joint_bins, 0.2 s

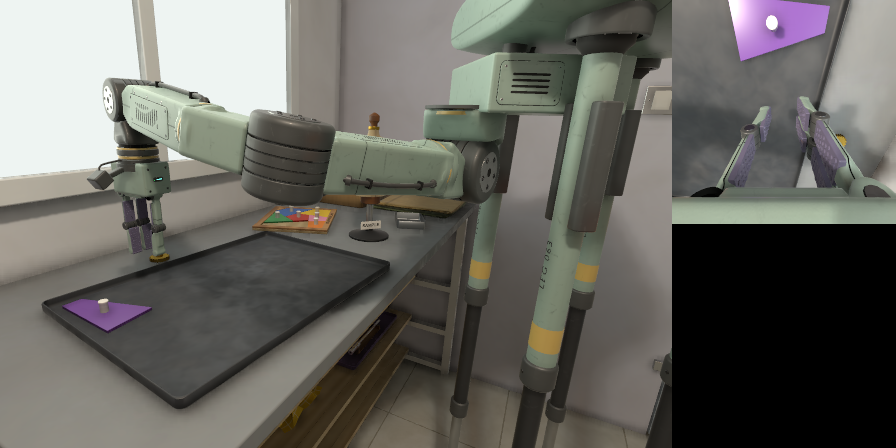R joints -47 95 81 90 -96 -99 73, 777 17 92, 0 0 -100, 89 -45 0, 33. Torso joints 618. Base. Camera 443 665 319, -1 -96 -27, -100 0 2

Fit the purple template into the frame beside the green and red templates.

121 129 129 111 129 128 153 69 124 128 128 128
